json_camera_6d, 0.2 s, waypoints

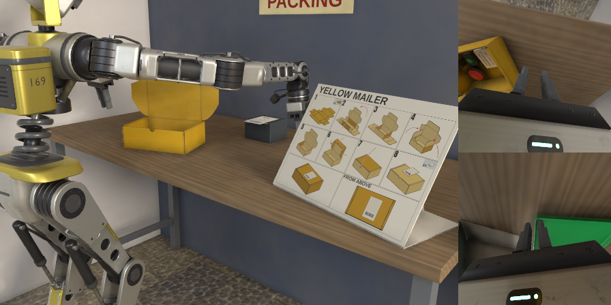R 227 -40 1387, 12 98 16, 41 -20 89, 14. L -445 -174 1623, 16 90 42, -68 -21 70, 26. Base. Camera 438, -1 -96 -29
{"right": {"position": [0.227, -0.040, 1.387], "rotation": [-0.903, 0.040, 0.427, 0.412, -0.200, 0.889], "gripper": 0.014}, "left": {"position": [-0.445, -0.174, 1.623], "rotation": [-0.717, 0.395, -0.575, -0.679, -0.207, 0.705], "gripper": 0.026}, "base": [0.000, 0.000, 0.000]}

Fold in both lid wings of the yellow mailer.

{"right": {"position": [0.199, -0.046, 1.410], "rotation": [-0.993, -0.021, 0.114, 0.116, -0.226, 0.967], "gripper": 0.012}, "left": {"position": [-0.445, -0.174, 1.623], "rotation": [-0.717, 0.395, -0.575, -0.679, -0.206, 0.705], "gripper": 0.026}, "base": [0.000, 0.000, 0.000]}
